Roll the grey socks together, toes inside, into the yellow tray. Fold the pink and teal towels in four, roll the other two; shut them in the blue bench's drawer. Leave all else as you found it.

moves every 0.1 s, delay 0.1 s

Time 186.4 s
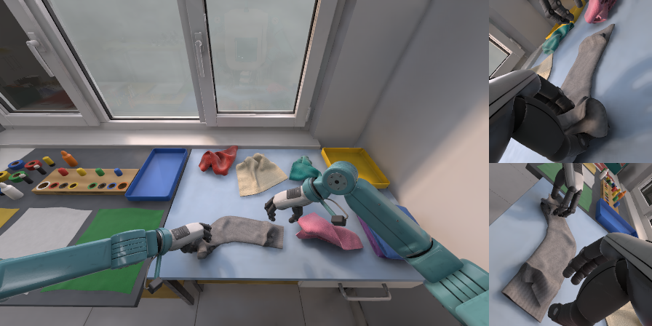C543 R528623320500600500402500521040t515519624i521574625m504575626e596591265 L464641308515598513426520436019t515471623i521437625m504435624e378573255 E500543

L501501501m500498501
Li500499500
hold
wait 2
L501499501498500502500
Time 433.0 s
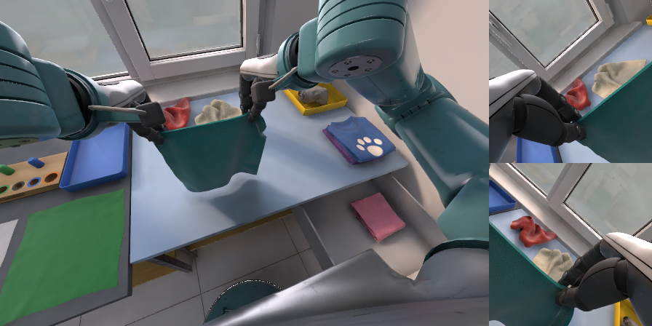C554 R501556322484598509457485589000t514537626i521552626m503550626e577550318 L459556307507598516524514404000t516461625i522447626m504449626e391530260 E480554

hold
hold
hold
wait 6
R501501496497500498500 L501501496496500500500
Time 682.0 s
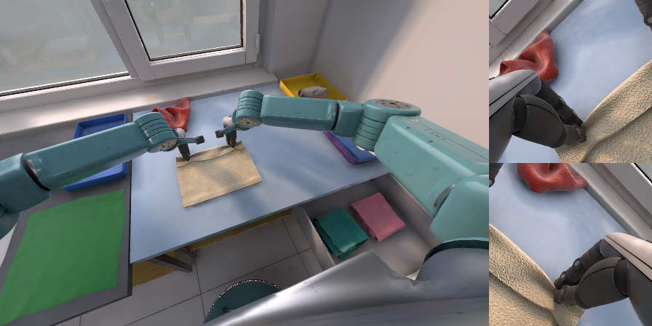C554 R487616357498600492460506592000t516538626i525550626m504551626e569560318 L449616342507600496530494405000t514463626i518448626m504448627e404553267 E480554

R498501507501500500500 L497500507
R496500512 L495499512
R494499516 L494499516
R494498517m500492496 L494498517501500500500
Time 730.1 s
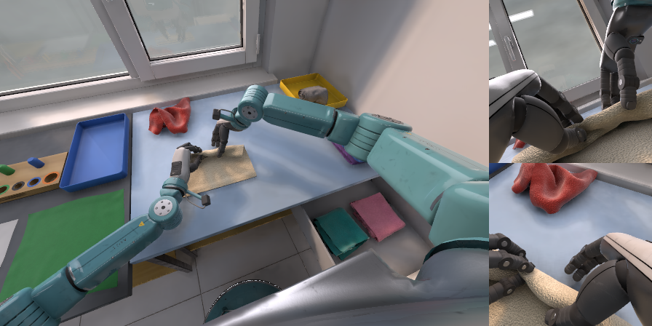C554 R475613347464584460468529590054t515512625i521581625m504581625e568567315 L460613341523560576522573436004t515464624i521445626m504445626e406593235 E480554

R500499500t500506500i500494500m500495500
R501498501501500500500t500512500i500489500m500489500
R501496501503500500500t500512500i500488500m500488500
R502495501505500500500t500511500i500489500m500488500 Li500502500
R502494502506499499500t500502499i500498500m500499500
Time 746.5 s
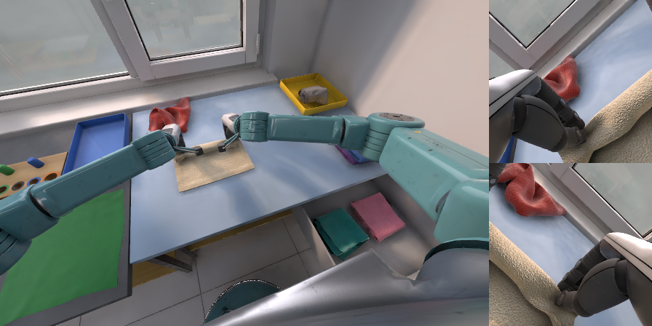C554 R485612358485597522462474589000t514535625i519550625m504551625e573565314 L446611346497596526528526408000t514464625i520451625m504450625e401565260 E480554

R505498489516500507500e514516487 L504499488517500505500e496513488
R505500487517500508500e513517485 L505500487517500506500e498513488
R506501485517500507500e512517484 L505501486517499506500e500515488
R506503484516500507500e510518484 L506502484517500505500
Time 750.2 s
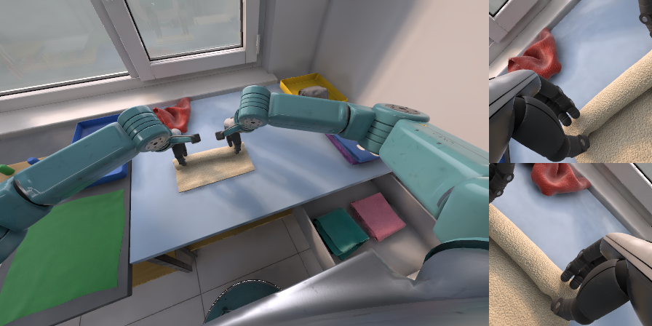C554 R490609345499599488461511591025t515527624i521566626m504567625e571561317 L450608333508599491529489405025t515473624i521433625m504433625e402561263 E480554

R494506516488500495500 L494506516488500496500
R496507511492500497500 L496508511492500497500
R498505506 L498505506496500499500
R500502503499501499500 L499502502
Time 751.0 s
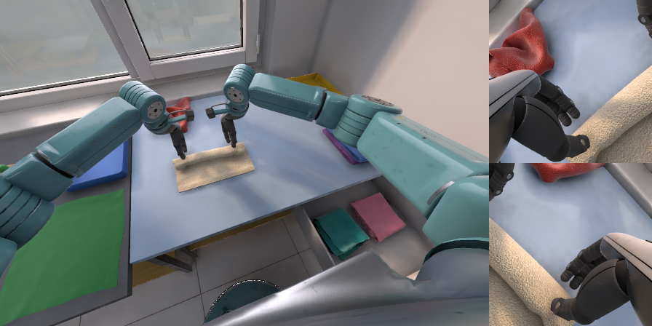C554 R487611353509594466463535586025t515527624i521566626m504567625e559559319 L448611341515594469527466410025t515473624i521433625m504433625e411558270 E480554

R501502500503500501500 L500502500502500501500
R501504500505500502500 L500504499505500501500
R501506499507500503500 L501505498508500502500
R500506499509500504500 L501506498510500503500
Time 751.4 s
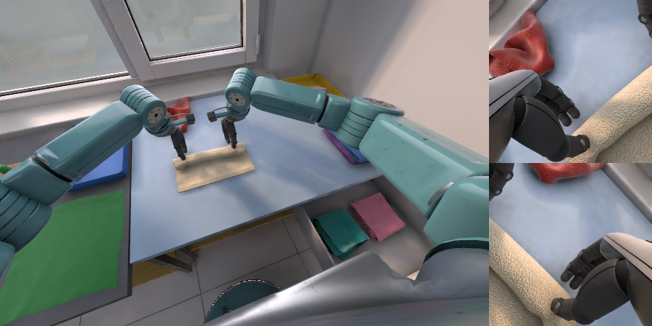C554 R487612353507595471462530588025t515527624i521566626m504567625e561560318 L447612341513595473528471409025t515473624i521433625m504433625e410559269 E480554

R501508498510500504500 L501508497510500503500
R500508498510500504500 L501508497510500503500
R501507498508500504500 L501506498508500502500
R501505498506500503500 L501505498506500502500
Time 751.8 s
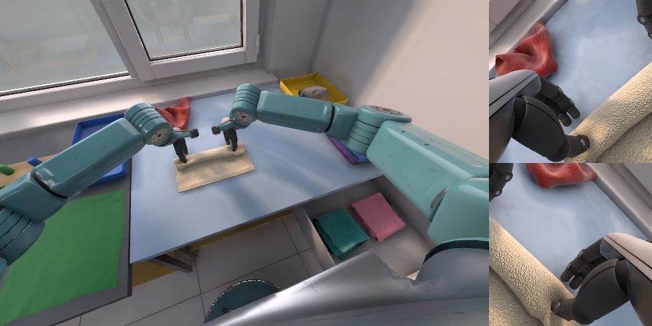C554 R487615353501599485461515591025t515527624i521566626m504567625e566563317 L448615340509599488529486405025t515473624i521433625m504433625e406563265 E480554

Rt500501500
L500502499501500500500
Rt500500501 Lt501500501
L500502500
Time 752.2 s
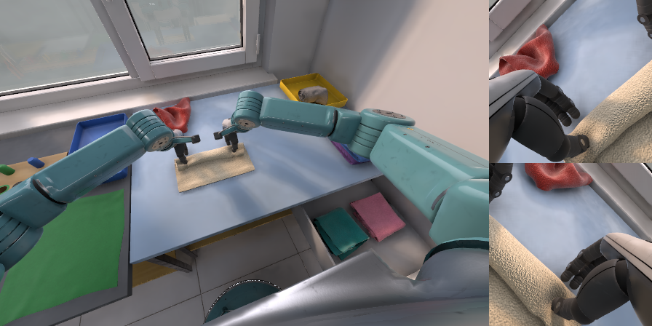C554 R487616353499599489461510591024t515528624i521566626m504567625e568564316 L448616340508599492529490405024t515473624i521433625m504433625e405565263 E480554

hold
Rt500504500i500494500m500495500 Lt500496500i500504500m500504500
R500502499t500505500 Lt500495500
Rt500505500i500494500m500495500 L500502499t500495500i500504500m500505500
Rt500505500i500494500m500495500 Lt500494500i500504500m500505500
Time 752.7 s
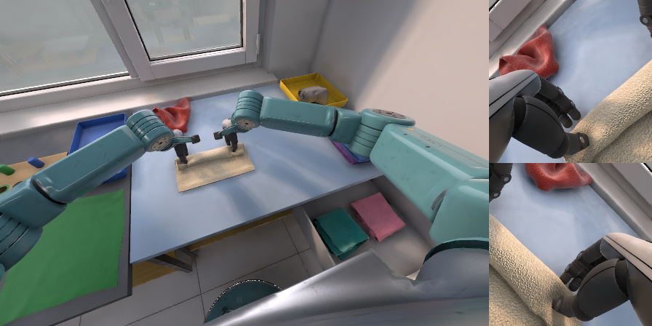C554 R487616352499599488461510591017t515530625i521561626m504563625e568564316 L448615340508599492529490405018t515470625i521437625m504437625e404565263 E480554

Rt500506500i500494500m500495500 Lt500494499i500504500m500505500
Rt500507500i500493500m500495500 Lt500494499i500504500m500505500
Rt500502499i500493499m500494499 Lt500494499i500505500m500505500
Ri500492499m500494500 Lt500499500i500505500m500505500
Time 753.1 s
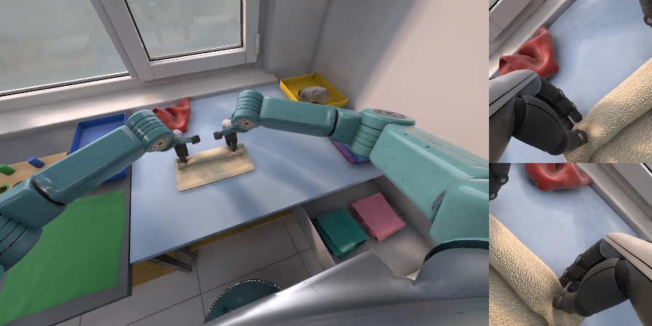C554 R487615353499599488461510591010t515532626i521555626m504558626e568564316 L448615340508599492529490405010t515466625i521440626m504442626e404565263 E480554

Ri500493499m500494500 Li500506500m500506500
Ri500494498m500495500 Li500507499m500506499
Rm500494499 L500503500i500508499m500507499
Rt501507499i499497499m501499499 Lt500498499i500508499m500507499
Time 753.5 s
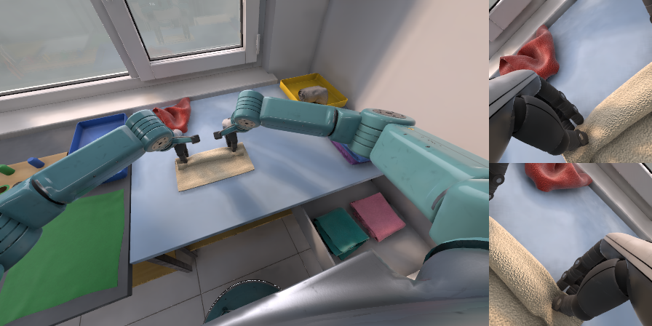C554 R487615353499599489461510591006t515529625i522550625m504551626e568564316 L448615340508599492529490405008t515468625i522444626m504447626e404565263 E480554

Rt501512497i498494498m501498498 Li499508498m500506499
Rt502518495i498490496m501496498 Lt501492498i499505498m500503498
Rt502519494i499489495 Lt501485496i499507497m501504497
Rm500495498 Lt502479494i499508496m501504497
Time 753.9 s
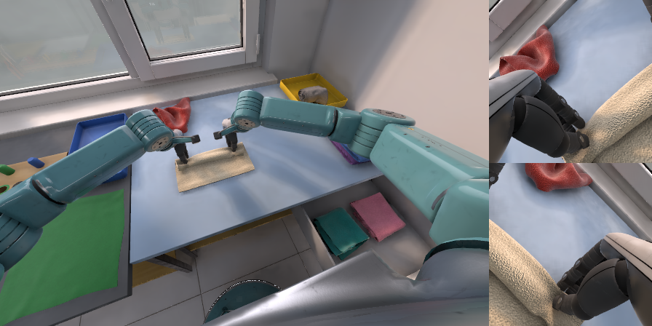C554 R487615353499599489461510591004t515531625i521549625m504551625e568564316 L448615340508599492529490405004t515470625i521451625m504451625e404565263 E480554

Lt502479494i499508496
Ri498490496 L500503499m500504498
R501503499
L500503498m500505498
R501503498 Lt502480494e499498500
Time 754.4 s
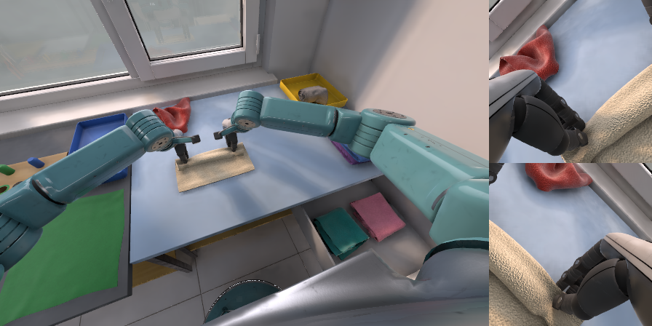C554 R487615352499599489461510591004t515531625i522549625m504550625e568564316 L448615340508599492529490405001t514468625i521453625m504452625e404565263 E480554

hold
R501503498 L500503498i499508497
Lt502479494
R501503498
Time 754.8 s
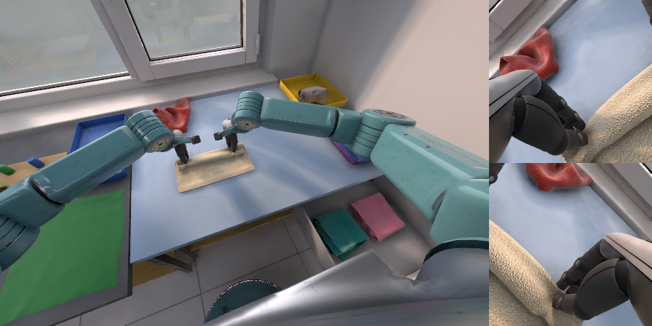C554 R487615352499599489461510591004t515531625i522549625m504550625e569565316 L448615339508599492529490405000t514467625i521452625m504452625e404564263 E480554

L500504498
Li499510496
hold
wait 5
R499502502501500500500 L498502502501500501500
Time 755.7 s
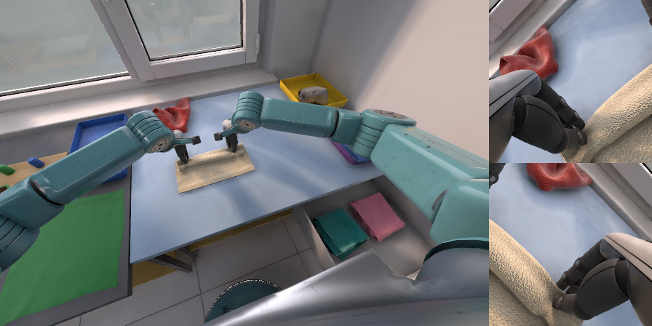C554 R487615352499599489461510591004t515531625i522549625m504550625e569565316 L448615339508599492529490405000t514466625i520451625m504452625e404564263 E480554

R498501506503500501500 L497501505502500501500
R497499509506500502500 L496500509505500502500m501506498
R496497510508500503500 L496498510508499503500
R498495505511500505500e509501498 L498496504512499504500
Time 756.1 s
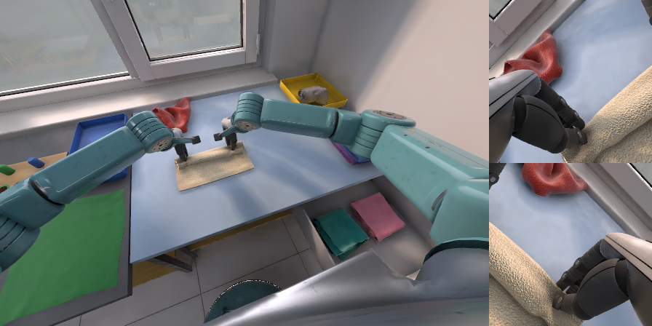C554 R486615354497600495461504592004t515531625i522549625m504551625e569565315 L447614342506600498529496404000t514466625i520451625m504452626e404564263 E480554

R501494498514500506500i498489496 L500495498515500505500
R503494493516500507500 L502495494517500505500
R503495492516500507500 L503495492517500505500
R503497491516500507500t502518494m501494497 L503496490516500505500e493509488
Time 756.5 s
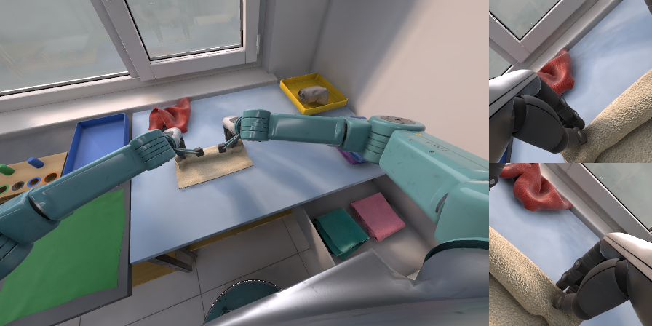C554 R486612354488598515461481590003t515532625i522549625m504551626e574567313 L447612341499598519529519406000t514466625i520451625m505452626e401567259 E480554

R504498490516500507500t502518495 L503497490516500505500m500506497e495509489
R504498489515500507500 L504499489516500505500
R505499488515500506500 L504499488516500505500
R505500487516500506500i498488495 L505500487516500505500
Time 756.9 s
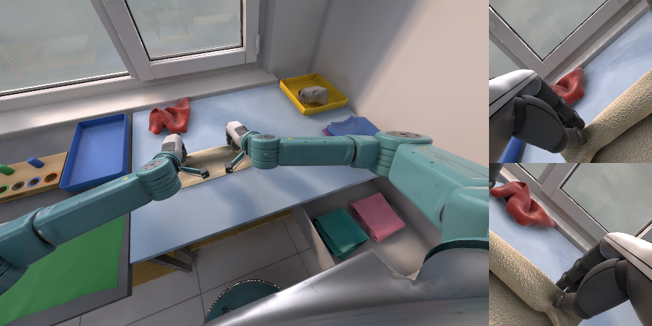C554 R488610350478591536464458583003t515533625i522550626m505552626e580572308 L449610338492591542527542413000t514466625i520451625m505452626e399572254 E480554

R506502486516500507500e510514485 L506502486516500505500
R506503485515500506500t501518495m500493497e509513486 L506504484515500505500
R506504484513500505500e507513486 L506504483514500504500
R506506483511500505500e506512486 L506505483511500504500
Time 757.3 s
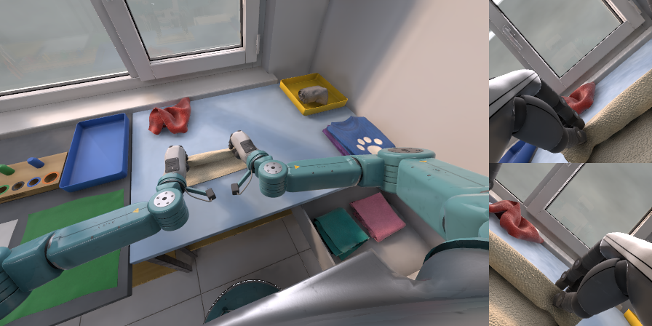C554 R490611345471578555469438572002t515533625i523550626m505552626e584578302 L451610332487578561523562425000t514465625i520451625m505452626e399578248 E480554

R506507484509500504500t501518494m500492496 L506507484509500503500
R505508488i497487495 L504508488
R503508493 L502508493
L501505497
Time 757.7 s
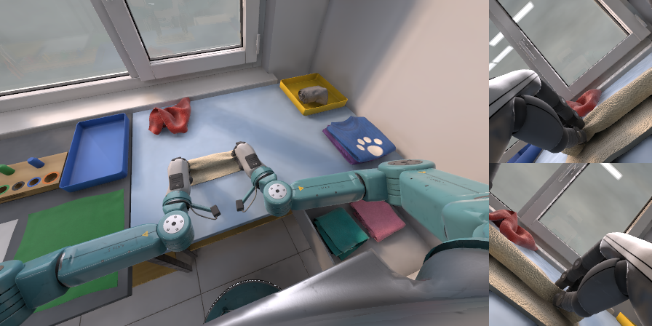C554 R492613339467571563472429565002t516533625i524549625m504551626e587582297 L453613327484571569521571432000t514465625i520451625m505452626e401583244 E480554

R500503499500500500500
hold
hold
R500501500
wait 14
R500501500495500498500t501516495i496492497m500495497 L500501500495500499500t502484495i500508497m500503497e498495504
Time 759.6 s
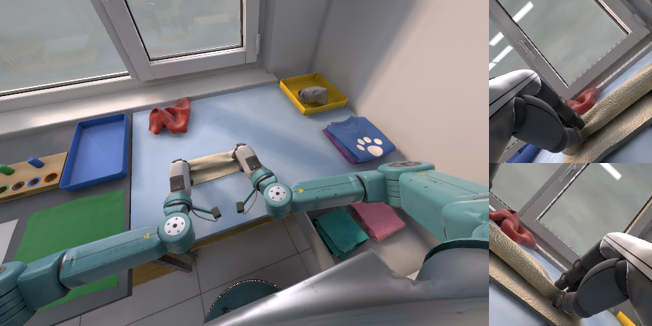C554 R492614339467571563472429565002t516533625i524548625m504551626e587583297 L453614326484571569521570432000t514465625i520451625m505452626e401584244 E480554

R501500499489500495500t500507498i497502500m500504499 L500500499489500497500t502494498i501497500m499494499
R501500498486500494500t500498499i498514501m500512500 L500500498486500496500t501504499i501487501m499486500
R501500498486500494500t500495499i500517500m500512499 L500500498486500495500t501508499i500484501m500484500
R501499499486500494500t501494499i499517498m500513499 L500499498486500495500t500510500i499483500m500486500
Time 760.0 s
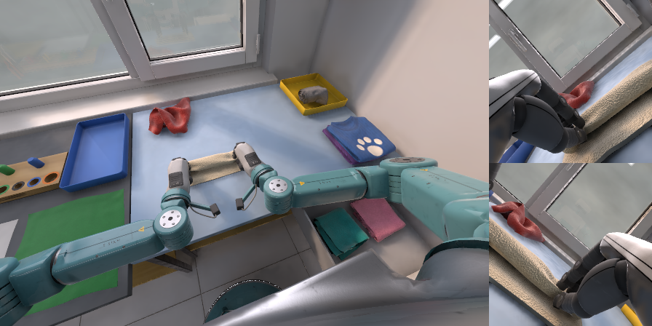C554 R492614338471580553469440573007t515533625i521553626m504556626e587581298 L453614325487580559523561424003t515464624i521447626m504446625e400581245 E480554

R501498499487500494500t500495500i499513498m500510499 L501498499486500496500t500506500i499487497m500491499
R501498498487500494500i499505500e496489511 L501498499486500496500t500502500i500493498m500497500e498490509
R501499499486500494500i500499501m500500501 L501499499486500496500i500501499m500501500
R500499499486500495500t500505500i500500501m500499501 L500499499486500496500t500497500i500498501m500499500
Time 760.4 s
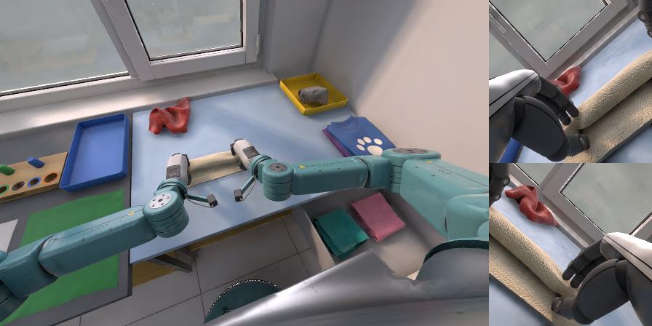C554 R493614337479591537464458583027t515527624i521570624m504569624e586577302 L454614324492591542526542413027t515473624i521430624m504432625e399578248 E480554

R500499498486500495500t501511498i500497499m500497500 L501500498486500495500t500492499i500502501m500501500
R500499498487500494500t501516496i500494498m500496498 L501499498486500495500t501487497i500504499m500502499
R500500499488500494500t500496500i501497500m500498500 L500499499487500496500t500503500i500504500m500502500
R500500500492500496500t499491502m500499501 L500500500491500498500
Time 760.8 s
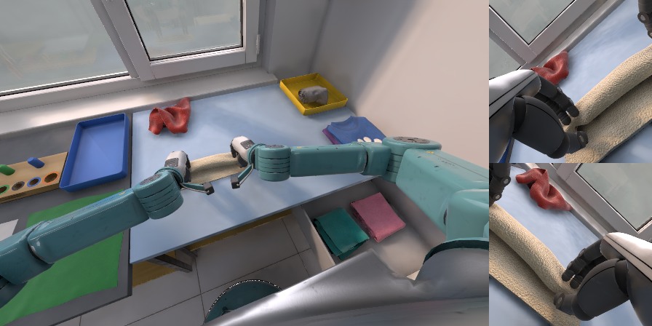C554 R493614335486597518462478590015t516537623i521567624m504567625e584573306 L454614322499597523529522407019t515466623i521431625m504432625e398575251 E480554

Li500501501m500501501
R500501500499500500500i500501501
hold
Li501501500
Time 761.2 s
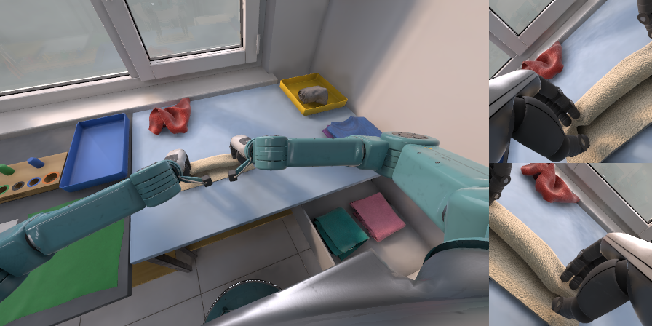C554 R494614335489599511461486591023t515528624i521566625m504566625e582572308 L454614322500599515529514405024t515473624i521433626m504433626e399574252 E480554

hold
R500498501498500499500 L499499501498500499500
R499494503495500498500 L499494502495500498500i500501500e499491506
R498490507491500496500 L497489506491500497500
R496486511488500495500e487483515 L496486511487500496500m500501499
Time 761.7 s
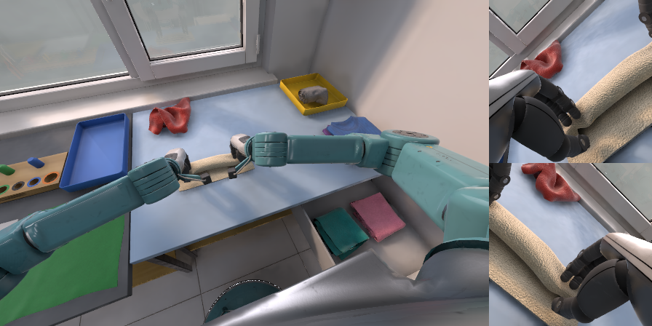C554 R494613335491599507461490591023t515528624i521566626m504566626e582571308 L454613322502599512529511405024t515473624i522434626m504434626e399572253 E480554

R494487515485500494500 L495487516484500495500i500499500
R493490519484500493500 L494490519484500495500m500499500
R492495521484500493500 L493496521484500495500
R492501522485500493500 L492502522484500495500
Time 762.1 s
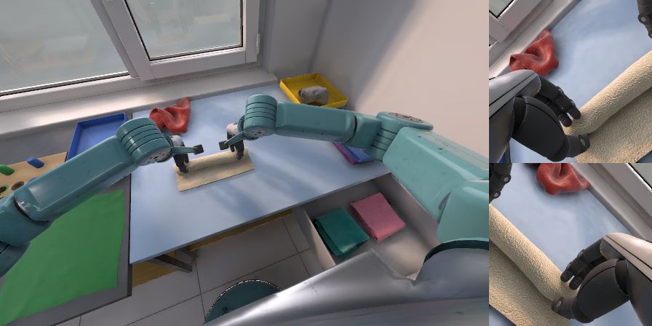C554 R492608339498599490461508592023t515528624i521566626m504566626e575564314 L453608326507600493529491405023t515473624i522434626m504435625e401566260 E480554

R492506520487500495500 L493506520486500496500
R494509515491500496500 L495508515490500497500
R497507508495500498500 L497506509495500498500
R499503503498500499500 L498503504
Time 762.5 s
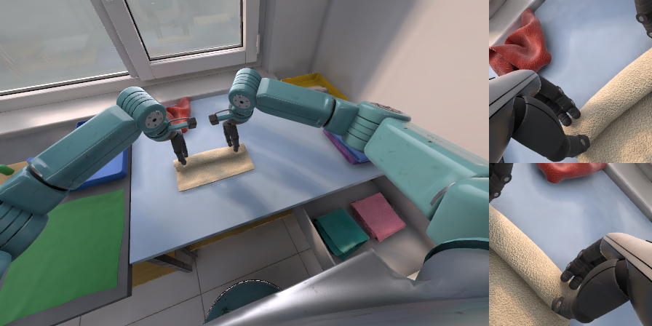C554 R489609347508595468463532587023t515528624i521566626m504566626e564562317 L450609334514594470528467410024t515473624i522434626m504433625e408562266 E480554

hold
hold
hold
R499500504503500501500 L499500503503500501500
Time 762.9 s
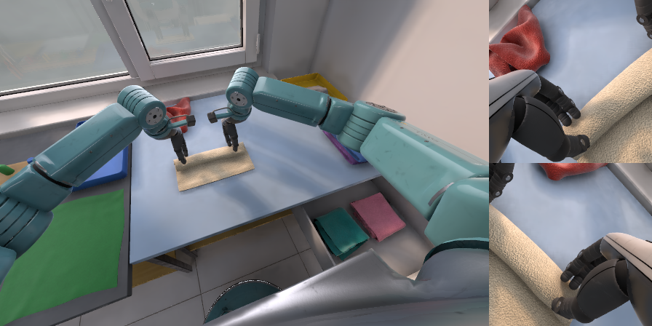C554 R489610348509594467463534586023t515528624i521566626m504566626e562562318 L449610336515594469527466410024t515473624i522434626m504433625e409562267 E480554

R498500507505500502500 L498500506505500502500
R497500508506500503500 L497500508506500502500
R497500508506500503500 L497500508507500502500
R498500505504500502500 L498500505
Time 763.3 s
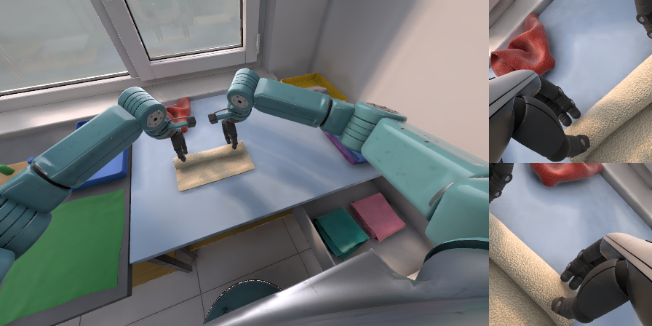C554 R488610351506596473462527588023t515528624i521566626m504566626e563562317 L448610338513596476528473408024t515473624i522434626m504433625e408562266 E480554

R499500502502500501500
hold
hold
R500502500 L500502500
R500504501 L500504501501500500500
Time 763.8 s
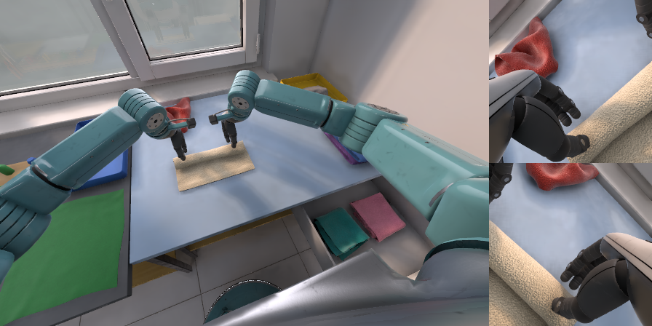C554 R487610352504597476462524589023t515528624i521566626m504566626e564562317 L448610339512597478528476407024t515473624i522434626m504433625e408563266 E480554

R499507502501500500500 L499507502
R499508502503500501500 L499508502502500501500
R500509500505500502500 L500509500505500502500
R501509498507500503500 L501508498508500502500e493505492
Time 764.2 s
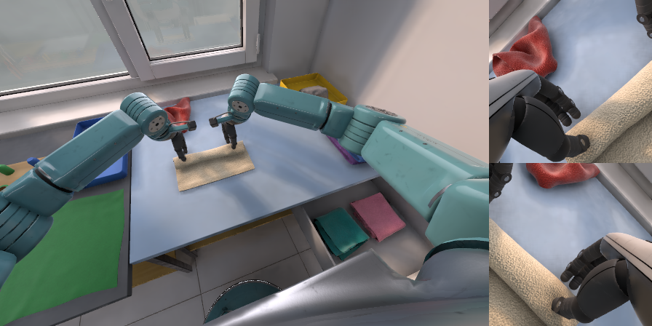C554 R487613353504597478461522590023t515528624i521566626m504566626e564564317 L448613340511597480528477407024t515473624i522434626m504433625e408564266 E480554

R501507498508500503500 L500507497508500502500
R501505499507500503500 L500505498507500502500
hold
L500502500
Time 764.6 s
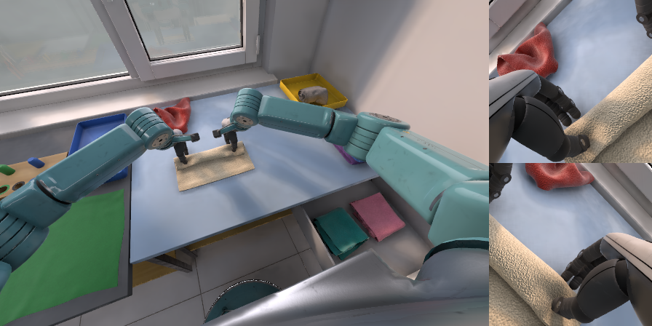C554 R487616353500599488461511591023t515528624i521566626m504566626e567567315 L448616340508599491529489405024t515473624i522434626m504433625e406566263 E480554

Rt501499500 Lt500500501
hold
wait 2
R500501499t500505500i500493500m500494500 Lt500494500i499506500m500505500
L500501499
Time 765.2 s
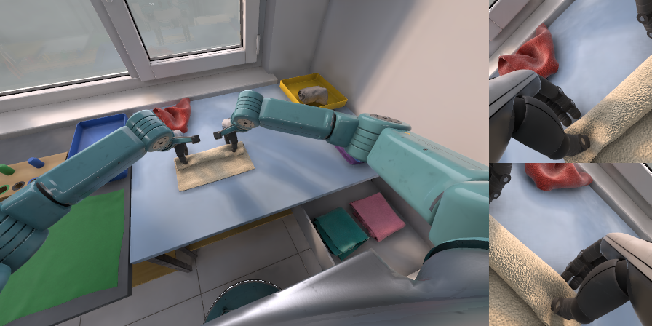C554 R487616353499599488461510591024t515527624i521566626m504566626e568567315 L448616340508599491529489405024t515473625i522434626m504433625e405567263 E480554

Rt500505500i500493500m500494500 Lt500493500i500506500m500505500
Rt500505500i500493500m500494500 Lt500493500i500506500m500505500
R501502500t500505500i500493500m500494500 Lt500493500i500507500m500505500
Rt500506499i500492499m500494499 Lt500492499i500507499m500506500
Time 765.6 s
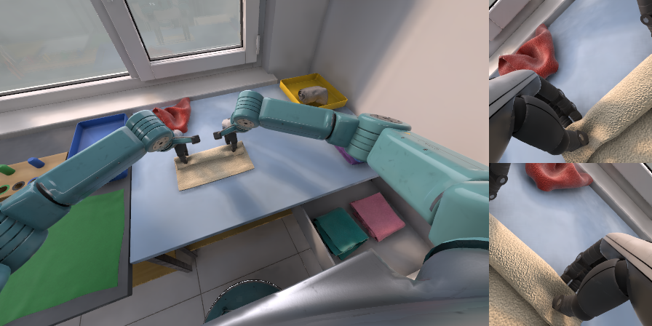C554 R487616353499599488461510591013t515531625i521559626m504559626e568567315 L448616340508599491529489405013t515468625i521440626m504439626e405567262 E480554

Rt500503499i500491498m500494499 L500502500t500497499i500509499m500506500
Ri500491498m500494499 Lm500506500
Ri499497499m500494499 Li500503498m500507499
Rt500504499m500494499 Lm500507499
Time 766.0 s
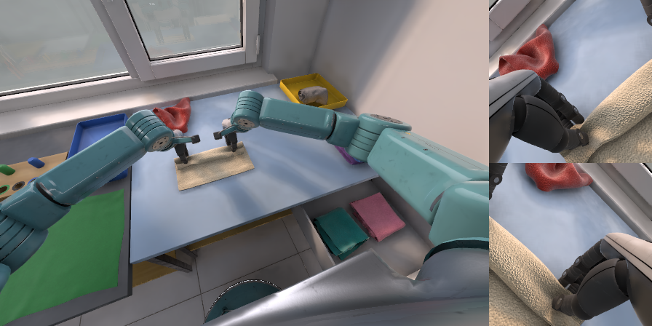C554 R487616353499599489461510591008t515530625i522553626m504553626e568567315 L448616340508599492529490405009t515469626i522445627m504445626e405567262 E480554

Rt500507499i499495499m501498499 Lm500507499
Rt501514497i499492497m501497498 Lt500489498i499506499m500502499
Rt502519495i499489496m501495497 Lt501484496i499510498m501503498
Rt502520494i499488495 Lt502478493i499513496m501505496
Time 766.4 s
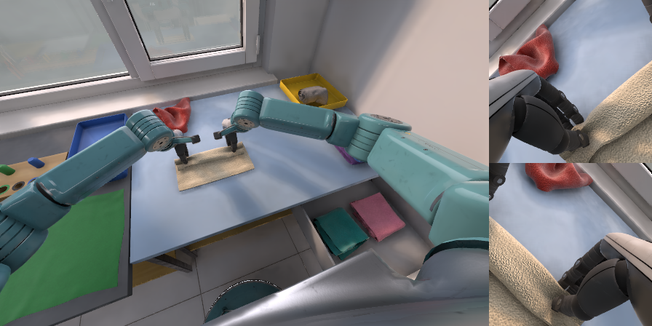C554 R487616353499599489461510591007t515529625i521551626m504552626e568567315 L448616340508599492529490405007t515469626i522446626m504449627e405567263 E480554

Lt502478493i499513495
R500502500i498488495m500494497 Lm500506497
R500502499 L500503499
R501502499 L500503498
R501502499
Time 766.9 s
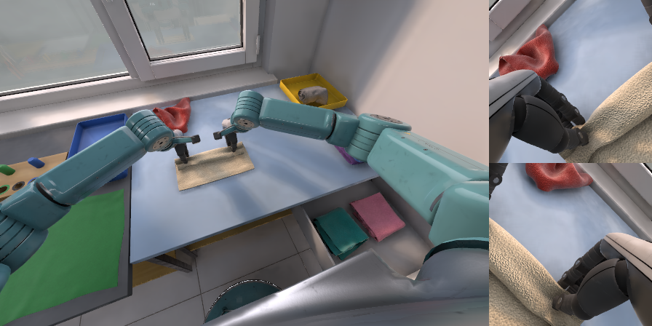C554 R487616353499599489461510591006t514530625i521550626m504552626e568567315 L448616340508599492529490405004t515468626i522448626m504448626e405567262 E480554

R501502499 L500503498
R501502498
L500503498
hold
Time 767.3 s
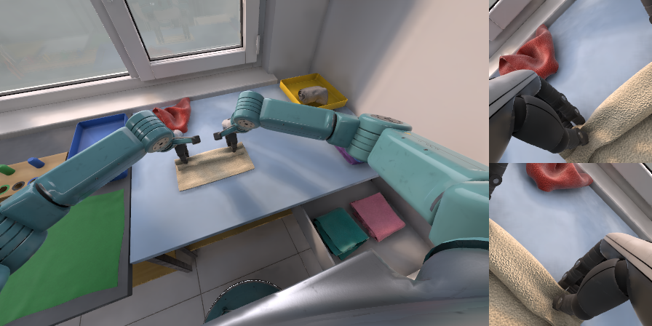C554 R487616352499599489461510591006t514531625i521551626m504552626e568567315 L448615339508599492529490405004t515467626i522448626m504448626e405567262 E480554

R501502499 L500502498
R501502498
hold
hold
